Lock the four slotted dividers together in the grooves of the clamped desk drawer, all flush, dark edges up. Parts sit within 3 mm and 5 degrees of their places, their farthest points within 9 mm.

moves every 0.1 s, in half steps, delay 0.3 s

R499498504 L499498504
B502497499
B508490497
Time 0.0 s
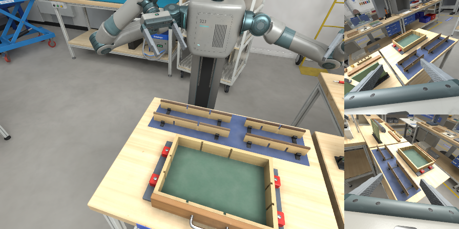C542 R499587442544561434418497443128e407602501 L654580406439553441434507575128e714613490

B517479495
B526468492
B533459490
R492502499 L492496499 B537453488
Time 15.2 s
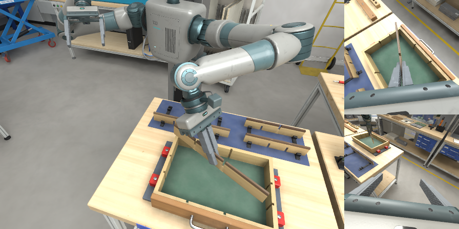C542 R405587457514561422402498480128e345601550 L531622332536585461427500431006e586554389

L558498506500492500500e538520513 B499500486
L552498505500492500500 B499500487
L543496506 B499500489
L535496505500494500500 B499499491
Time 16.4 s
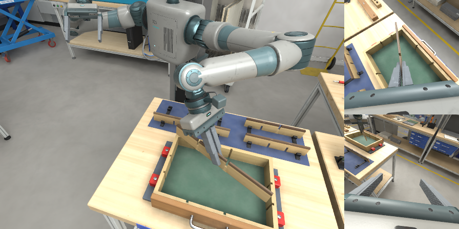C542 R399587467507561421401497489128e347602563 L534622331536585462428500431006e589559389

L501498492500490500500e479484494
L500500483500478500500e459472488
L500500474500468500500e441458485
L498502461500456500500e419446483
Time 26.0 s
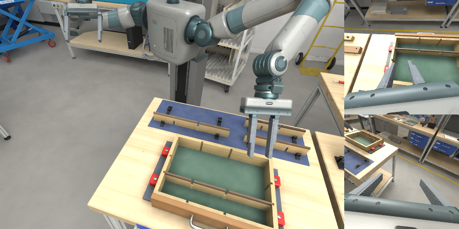C542 R400587467508561421401497489128e347602563 L567619337490581443401500517043e618523436

L543504549497558501500e586594571
L542506551497560501500e576598564
L542508557497564501500e564592560
L544510563499566502500e557594553
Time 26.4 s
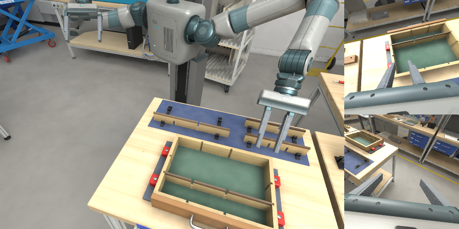C542 R400587467508561421401498488128e347602563 L575619344473580447411500545043e630532449

L547512570497572501500e552602549
L554516580497578503500
L561520591497586503500
L566522599499590504500
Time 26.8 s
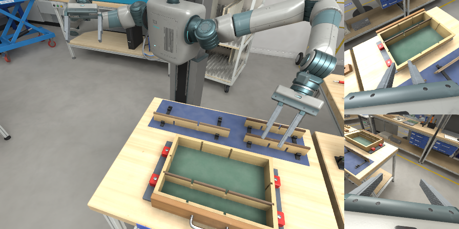C542 R400587467508561421401498489128e347602563 L582621353456580458431500572043e640547458

L570526605499592504500
L570530610499592504500
L572534611500590504500
L567534606501584503500
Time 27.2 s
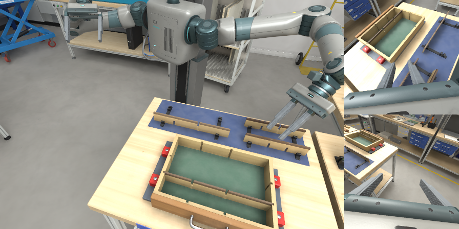C542 R400587467508561421401497489128e347602563 L592625367441578481470500595043e646563463

L560530593502572501500
L547522572502556501500
L533516552501538498500
L520508532501522498500
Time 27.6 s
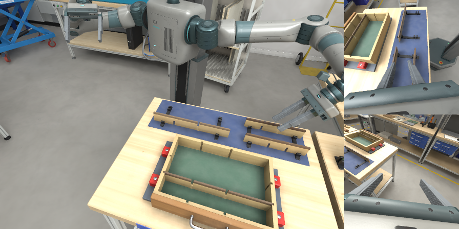C542 R400587467508561421401497489128e347602563 L602630382436576509514501599043e646569461

hold
hold
hold
hold
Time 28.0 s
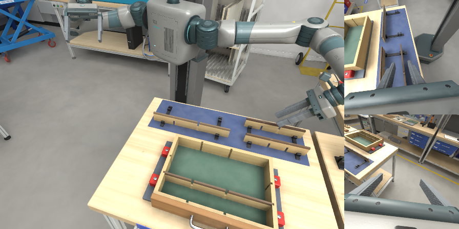C542 R400587467507561421401497489128e347602563 L606632388438576519530500595043e646570460

L501498503e501514496
Le504530501
Le505544504
Le505552504
Le504556501
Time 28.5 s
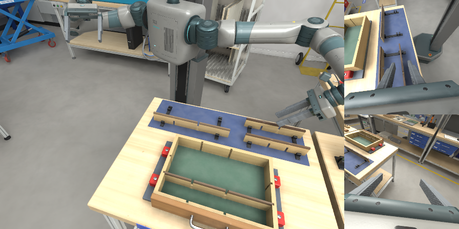C542 R400587467507561421401497489128e347602563 L606632389439577520531500595043e646571460

Le503560497
Le500564496
L499498502e499560493
Le497562492
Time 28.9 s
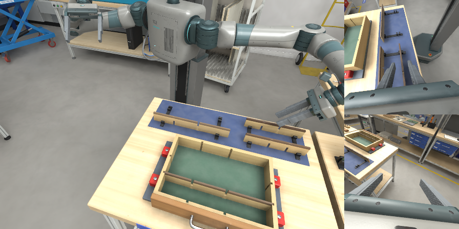C542 R400587467507561421401497489128e347602563 L606632389439577520531500595043e647580460

Le495562491
Le493564491
hold
hold
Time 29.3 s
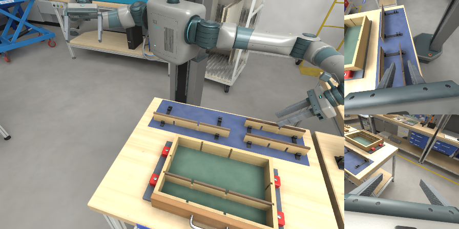C542 R400587467507561421401497489128e347602563 L606632389439577520531500595043e647589460

hold
hold
hold
L497504503
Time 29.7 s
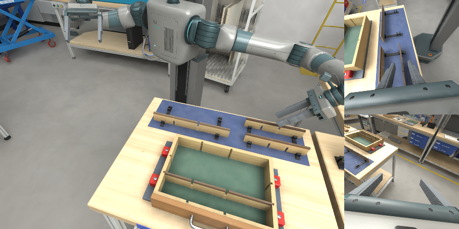C542 R400587467507561421401497489128e347602563 L606632389439577520531500595043e646595459

L494514504e501496503
L486530507e503488508
L481546510e506474513
L476556512e506474513
L474558511e504484512
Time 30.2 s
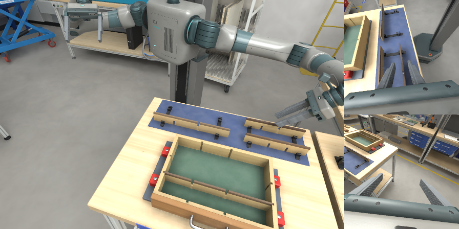C542 R400587467507561421401497489128e347602563 L605634389439577520531500595043e646595459

L477548510e502492505
L484536509e501500503
L491522505e500506504
Le500502500
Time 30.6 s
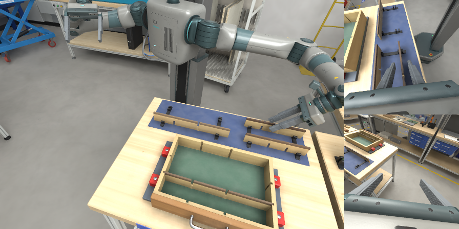C542 R400587467507561421401497489128e347602563 L602643390439577520531500595043e647591461

L499502504
L499498504500500500460
L499498504500500500460
L499498502500500500472
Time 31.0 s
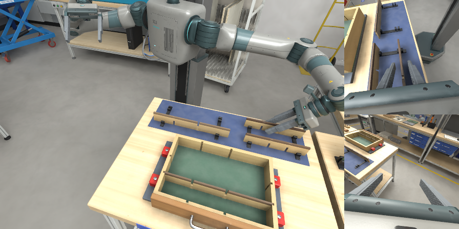C542 R400587467507561421401497489128e347602563 L601646390439577520531500595043e647592462

hold
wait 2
L501488503
L501476503
L501452503
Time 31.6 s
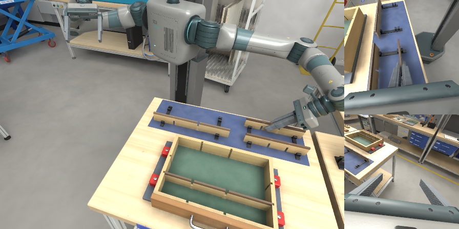C542 R400587467507561421401497489128e347602563 L601646391439576520531500595005e647592462

L499432504
L497410501e501478498
L492398499500498500500e500464494
L475402486500488500500e502452494
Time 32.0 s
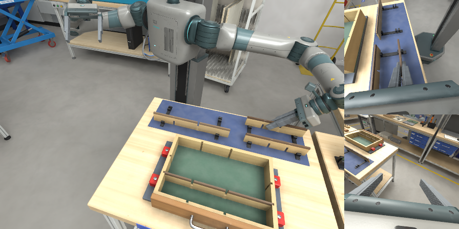C542 R400587467507561421401497489128e347602563 L601641390439577520531500595005e647590462

L452414470500476500500e499450493
L417436448499460502500e499466493
L390454426499446502500e497478486
L369470412499434502500e496482483
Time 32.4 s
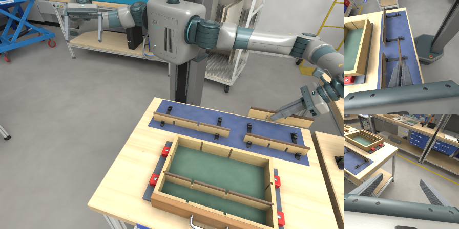C542 R400587467507561421401497489128e347602563 L598627388439577517526500597005e647583461

L357480400499426502500e494480476
L352486396497420501500e490476461
L351490393497420501500
L356492397497422503500
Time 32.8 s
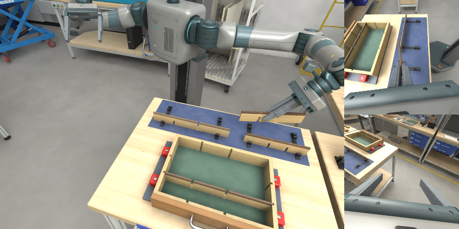C542 R400587467507561421401497489128e347602563 L580621376437577498495499600005e647579458

L362494402497426503500
L370496410497430503500e459468402
L375496414497432503500e450484388
L379498415497434503500e439508372
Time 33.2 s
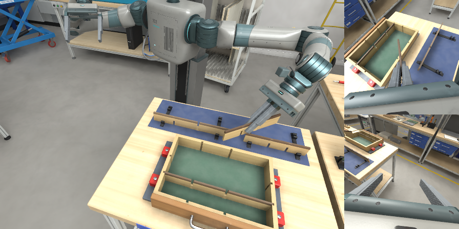C542 R400587467507561421401497489128e347601563 L558621359444578472455500589005e643573448

L378500413495432502500
L377502410495430502500
L380502411495432502500
L389502417495436502500
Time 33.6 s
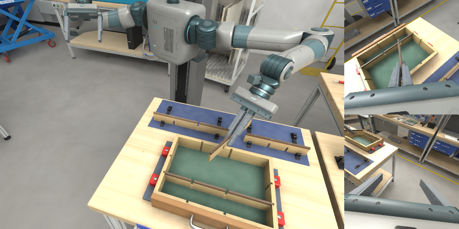C542 R400587467507561421401497489128e347602563 L539621346457578454427500568005e635573429

L412500435497448501500
L436500455497460501500
L464498477
hold
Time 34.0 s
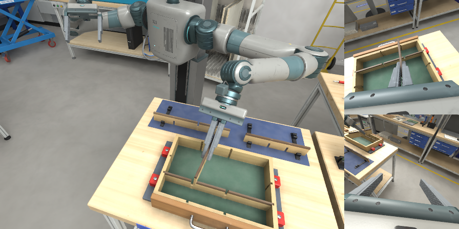C542 R399587467507561421401497489128e347602563 L521623333474577442409500541005e616582405

hold
hold
hold
hold
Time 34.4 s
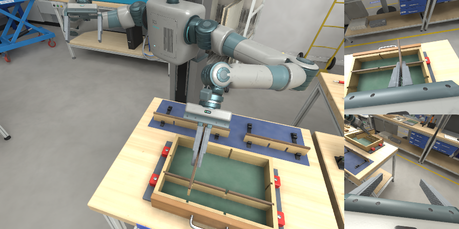C542 R400587467507561421401497489128e347601563 L517623330480576439405500531005e609585399

L499504502
L499512502
L499522502
L499528502
L501530503
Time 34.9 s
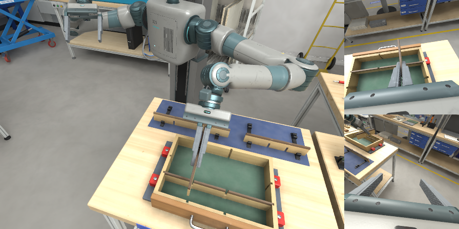C542 R399587467507561421401497489128e347602563 L516623329480576439405500531005e609585399

L501530503
L501526503
L501524503
L499520502
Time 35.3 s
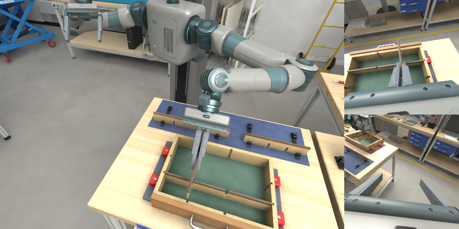C542 R399587467507561421401497489128e347602563 L516628329480576439405500531005e609586399

L499520502
L499518502
L501516503
L499512504
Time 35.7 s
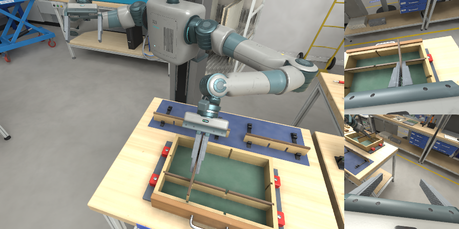C542 R400587467507561421401497489128e347602563 L516632329480576439405500531005e610586400

hold
hold
hold
L499502502
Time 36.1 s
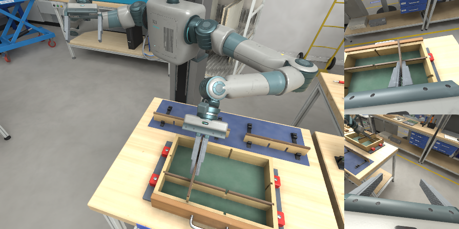C542 R400587467507561421401497489128e347602563 L517634329480576438405500531005e610586400

hold
L499502502
L499512502
L501522503
L501532503
L501536503
L499536502
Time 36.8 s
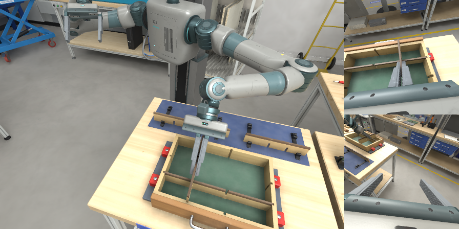C542 R400587467507561421401497489128e347602563 L517635329480576438405500531005e610587400

L499538502
L499538502
L499538502
L499526502
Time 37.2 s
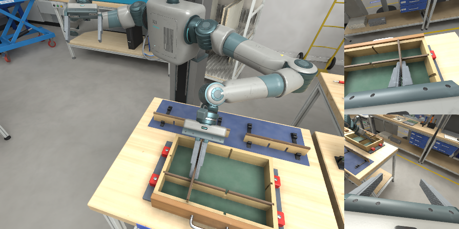C542 R400587467507561421401497489128e347602563 L517640329480576438405500531005e610587400

hold
L499510502
hold
hold
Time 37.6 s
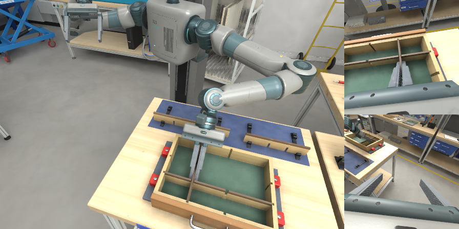C542 R399587467507561421401497489128e347602563 L517644329480576439405500531005e610588400

L499504502500500500537
L499500502
L499498502
hold
hold
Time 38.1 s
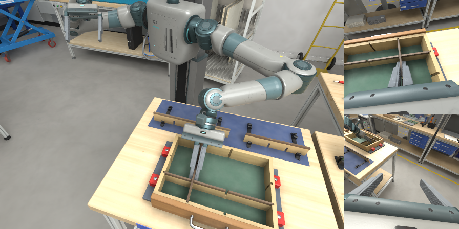C542 R399587467507561421401497489128e347602563 L516645329480577439405500531038e610589400

L501492503
L500486504
L501476507
L504454512
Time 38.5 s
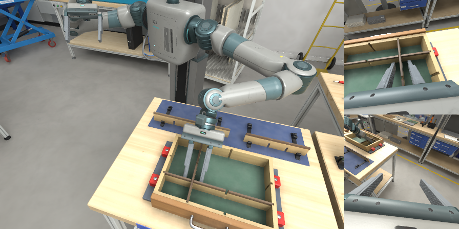C542 R400587467507561421401497489128e347601563 L516644329480576439405500531042e610588400

L504434517
L503420529500508500500
L503416542500518500500
L500428565500538500500
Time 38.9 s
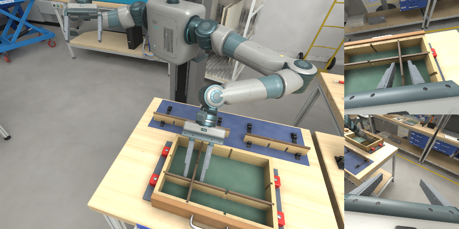C542 R400587467507561421401497489128e347601563 L517639331480576439405500531042e611587400

L497444583500556500500
L495466604500574500500
L492480617500586500500e573458581
L493492626500592500500e568464583
